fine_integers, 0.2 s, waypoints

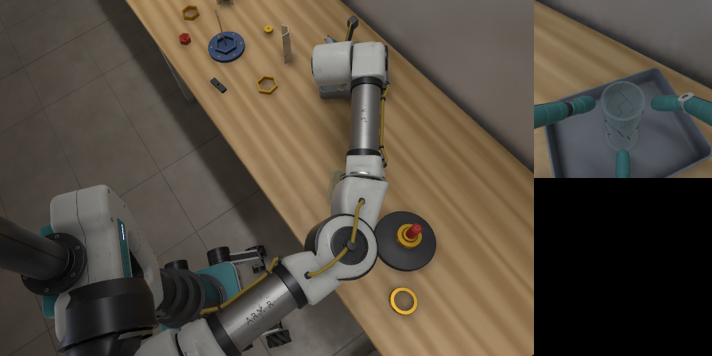R 663 413 92, 44 54 -72, 47 -82 -33, 65, tips 0 -39 199, 34 20 200, -34 19 199. Base. Camera 338 -185 881, 1 40 -92, 96 -28 -11
66282,41265,9182,-24879,-4913,-7901,6538,0,-3900,19940,3393,1990,19959,-3385,1924,19912,0,0,0

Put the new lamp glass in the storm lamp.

65960,40850,10868,-24884,-4913,-7898,6739,0,-3922,19943,3417,2022,19964,-3450,1985,19914,0,-13,1
